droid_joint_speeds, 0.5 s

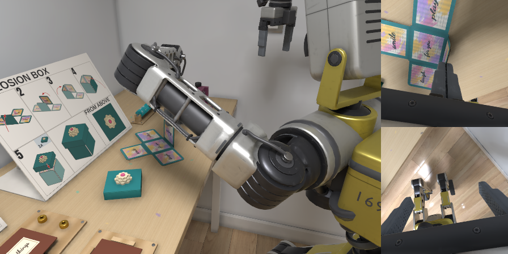R joints 158 34 -123 90 -38 103 -134, 358 -187 292, 0 0 -100, 0 -100 0, 110. L joints 120 19 -118 77 -61 82 41, 510 108 79, 2 5 -100, -14 -99 -5, 0. Torso joints 233. Base. Camera -167 557 462, 70 -55 -45, -62 -78 0

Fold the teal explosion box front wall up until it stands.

[0.00, 0.00, 0.00, -0.01, 0.00, 0.01, 0.00, 0.00, 0.46, -0.40, -0.35, 0.65, -0.59, -0.34, 2.18, 1.00, -0.002, 0.000, 0.000, 0.000]
